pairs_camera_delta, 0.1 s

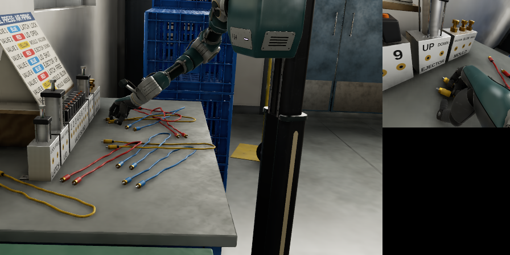R -311 -20 1746, -47 88 11, -52 -37 77, 17, tips 17 26 106, 17 71 108, 7 44 74, -10 40 66, -22 39 60. Base. Camera 492, 5 -96 -28

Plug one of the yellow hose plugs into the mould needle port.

position x=+3 y=-16 z=-2 grip=-1 thumb thumb_x=+0 thumb_y=+0 thumb_z=+0 index index_x=+0 index_y=-2 index_z=-1 middle middle_x=+0 middle_y=+0 middle_z=+0 ring ring_x=+0 ring_y=+0 ring_z=+0 little little_x=+0 little_y=+0 little_z=-1 | base forward=+0 left=+0 turn_left=+0.0
